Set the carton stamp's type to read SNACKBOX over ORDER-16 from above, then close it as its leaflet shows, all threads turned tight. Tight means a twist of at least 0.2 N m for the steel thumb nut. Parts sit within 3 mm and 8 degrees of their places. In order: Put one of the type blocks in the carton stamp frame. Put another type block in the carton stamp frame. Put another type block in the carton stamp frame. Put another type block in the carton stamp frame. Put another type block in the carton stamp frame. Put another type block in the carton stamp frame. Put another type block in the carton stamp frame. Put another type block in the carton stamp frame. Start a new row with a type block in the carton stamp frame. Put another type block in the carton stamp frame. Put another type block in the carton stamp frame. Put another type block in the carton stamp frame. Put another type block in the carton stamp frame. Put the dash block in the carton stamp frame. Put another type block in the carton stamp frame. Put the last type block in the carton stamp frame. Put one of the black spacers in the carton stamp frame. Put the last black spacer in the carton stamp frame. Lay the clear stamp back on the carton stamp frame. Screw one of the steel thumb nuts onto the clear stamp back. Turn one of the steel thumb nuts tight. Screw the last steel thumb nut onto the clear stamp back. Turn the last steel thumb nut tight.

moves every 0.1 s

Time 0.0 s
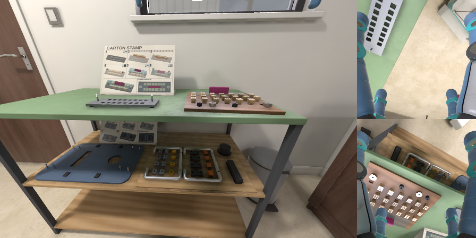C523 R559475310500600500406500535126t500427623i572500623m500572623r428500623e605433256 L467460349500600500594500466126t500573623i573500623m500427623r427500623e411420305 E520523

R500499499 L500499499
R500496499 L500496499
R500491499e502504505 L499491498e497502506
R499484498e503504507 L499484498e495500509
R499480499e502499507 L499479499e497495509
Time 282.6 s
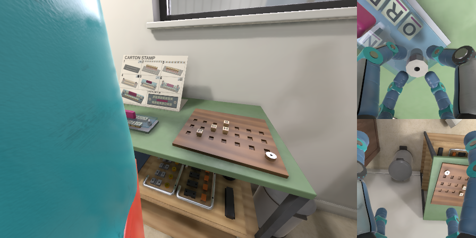C530 R595474255501600500451500587126t500427623i572500623m500572623r428500623e600451191 L415563380500600500470500405036t500525623i524500623m500476623r475500623e421444350 E560530

L499500500
hold
hold
hold
Lt500495500i496500500m500505500r505500500
L500499500500502500500
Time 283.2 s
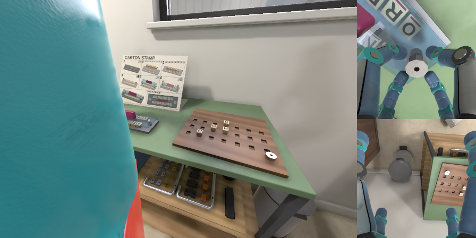C530 R595474255501600500451500587126t500427623i572500623m500572623r428500623e600451191 L415563380500600500470500405032t500523623i523500623m500477623r477500623e420444350 E560530

L500499500500504500500t500495500i496500500r505500500
L500499500500509500500t500495500i496500500m500505500r505500500
L499499499500526500500t500495500i496500500m500505500r505500500
L499499499500543499500t500500499i496500500m500505500r501500500
L500499500500552499500t500501499i495500500m500500499
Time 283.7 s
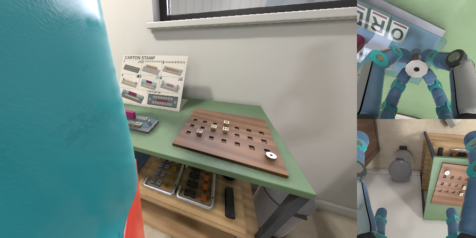C530 R595474255501600500451500587126t500427623i572500623m500572623r428500623e600451191 L415563380501600500430500429023t500519623i518500623m500482624r481500624e420445349 E560530

L500499500501554500500i495500500
L499499499501553500500t500494499i494500498m500508497r508500497
L499499500501554500500t500486494i483500490m500520490r520500490
L499499500500554500500t500483492i478500486m500525487r526500486
L499499500500553500500m500523487r524500486
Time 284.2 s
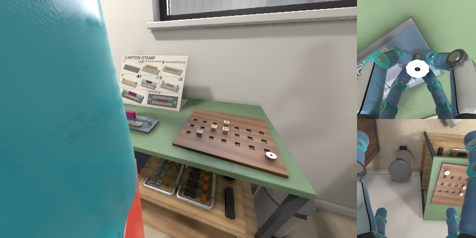C530 R595474255501600500451500587126t500427623i572500623m500572623r428500623e600451191 L415564380500600499402500520020t500517623i516500623m500484622r482500623e418445349 E560530

L499498500501553499500r523500487e493502496
L500498500501554499500
L500498501501554500500
L500498500501554500500t500483491i478500486m500523486r524500486
L500498500501553500500
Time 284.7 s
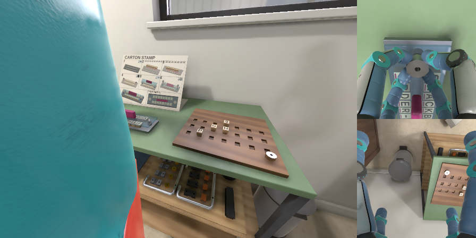C530 R595474255501600500451500587126t500427623i572500623m500572623r428500623e600451191 L415563380500600500463500593020t500517623i516500623m500484622r483500623e416445347 E560530

L500498500500553500500
L500498500500554499500t500482490i477500485m500525485r525500485
L501498500500553499500t500481489i476500484m501526483r527500483
L501498499501553500500t500480488i474500483m501527482r528500482
L501498499501554500500t500478487i472500481m501530480r530500480
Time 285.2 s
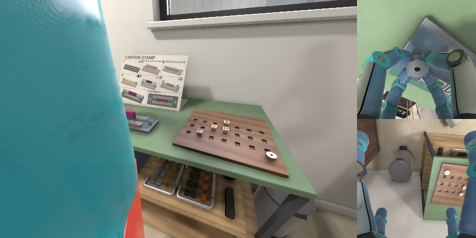C530 R595474255501600500451500587126t500427623i572500623m500572623r428500623e600451191 L415563380500600500557500582019t500517623i516500623m500484622r483500623e414446346 E560530

L501498499500554499500m501530480e494502496
L501498499500554499500i472500480m501530480
L501498499500554500500m501530480
L501498499500554500500
L501497499500554499500
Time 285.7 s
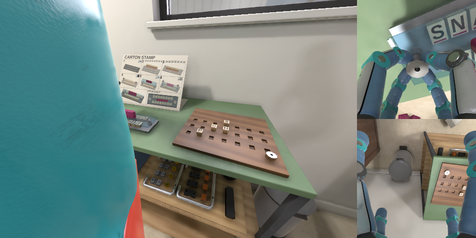C530 R595474255501600500451500587126t500427623i572500623m500572623r428500623e600451191 L415563381500600500600500498019t500517623i515500622m500484622r483500623e412447345 E560530

L500497498500554499500
L500497498501554500500i472500481m501530479
L500497499501553500500e493502495
L500497499500554499500
L500497500500553499500
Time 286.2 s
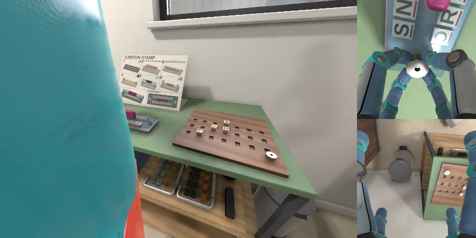C530 R595474255501600500451500587126t500427623i572500623m500572623r428500623e600451191 L415563380500600500553499415019t500517623i515500622m500484622r483500623e409448343 E560530

L500497499500554500500t500484491i480500488m501523486r523500487
L500497500501550500500i481500489m502522487r522500488
L499497499500532500500m502522487
L499497500500512500500m502522487
L499497500500502500500m502522486
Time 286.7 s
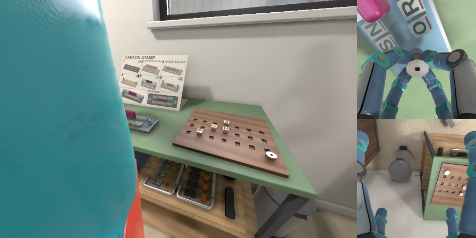C530 R595474255501600500451500587126t500427623i572500623m500572623r428500623e600451191 L415563380500600500498500400019t500517623i516500623m500484622r483500623e408449343 E560530

Li479500487m502524485r524500486
Lm502524485
Lt500487493i484500491m502519490r518500490
L499497499500499500500t500495498i494500497m501507497r507500497
L499497499500498500500t500501500i501500500m500499500r499500500
L500497499500496500500t500502500i502500500m500498500r498500500
L500498499500491500500t500503500i503500500m500497500r497500500
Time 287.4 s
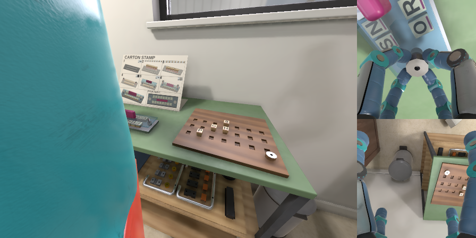C530 R595474255501600500451500587126t500427623i572500623m500572623r428500623e600451191 L415563380500600500501500400024t500519623i518500623m500482623r481500623e408448342 E560530

L500499499500474500500t500504500i503500500m500496500r496500500
L500499500500457500500t500505500i506500500m500494500r495500500e502500502
L500499500499448500500t500503500i505500500
L500499500500446500500
L499499499500446500500
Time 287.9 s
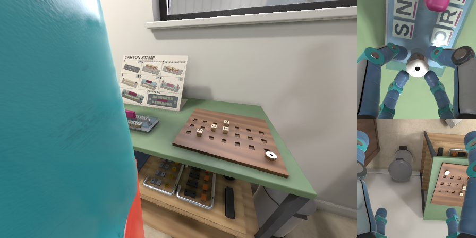C530 R595474255501600500451500587126t500427623i572500623m500572623r428500623e600451191 L415563381500600500568500427034t500524623i524500623m500476623r476500623e410448344 E560530

L500499499500447500500
L500499499499446500500
L500499499499447500500
L500499500500447500500
L500499500500447500500
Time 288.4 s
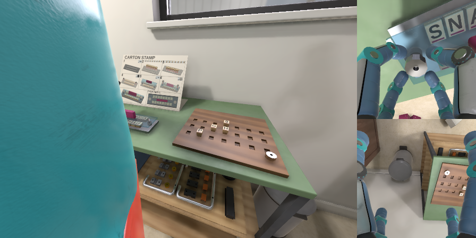C530 R595474255501600500451500587126t500427623i572500623m500572623r428500623e600451191 L415563380500600500599500516035t500524623i524500623m500476623r476500623e412446345 E560530

L499499500500446500500
L499499500500446501500e501500501
L500499500499446501500
L500499500499446500500
L499499499500446500500
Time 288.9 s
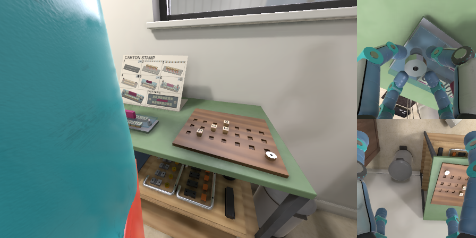C530 R595474255501600500451500587126t500427623i572500623m500572623r428500623e600451191 L415563380500600499540501592035t500524623i524500623m500476623r476500623e414446346 E560530

L500499499500447500500
L500499500500447500500
L500499500499447500500
L499499500499446500500
L499499500499446501500
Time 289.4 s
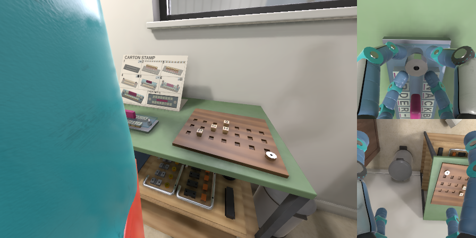C530 R595474255501600500451500587126t500427623i572500623m500572623r428500623e600451191 L415563380501600500445501583035t500524623i524500623m500476623r476500623e416445347 E560530

L500499500500447501500
L500499499500447500500
L500498499500446500500
L499498500499446500500
L499499500499447500500
